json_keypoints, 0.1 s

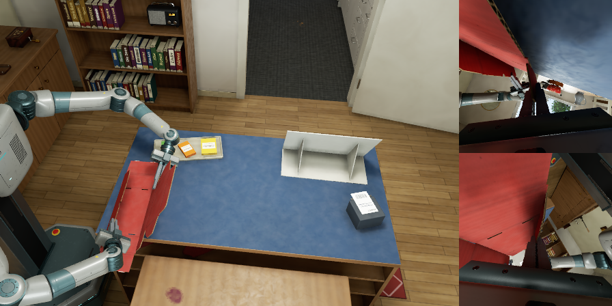R 529 -98 58, -36 85 -39, -81 -8 58, 2. L 668 97 78, -12 -93 -36, 89 6 -46, 4. Base. Camera 1117 -955 1429, -7 69 -72, 99 11 1
{"right": {"points": [572.0, -199.5, 105.0, 537.9, -97.2, 51.1, 519.7, -98.9, 64.1]}, "left": {"points": [682.1, 207.7, 121.5, 678.3, 97.5, 72.8, 657.2, 96.0, 83.7]}, "base": [0.0, 0.0, 0.000]}

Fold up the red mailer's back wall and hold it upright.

{"right": {"points": [528.7, -194.1, 125.8, 517.7, -95.3, 58.0, 498.5, -95.7, 63.4]}, "left": {"points": [658.2, 212.4, 110.4, 665.6, 100.0, 66.9, 640.2, 99.5, 71.8]}, "base": [0.1, -0.1, 0.000]}
